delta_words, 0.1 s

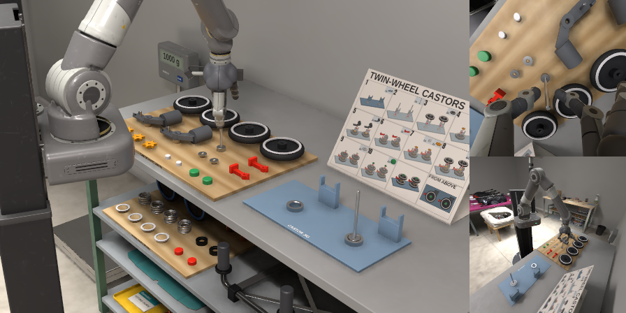R -37 787 1849, 1 100 6, 10 -6 99, 26, tips 0 -25 176, 30 124 157, 0 24 178, -30 124 157. Base. Camera 907, 0 44 90, 100 0 0

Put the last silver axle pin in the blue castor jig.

R left 1 down 27 open 1t500499500i500500500m500500500r500500500 B500500500
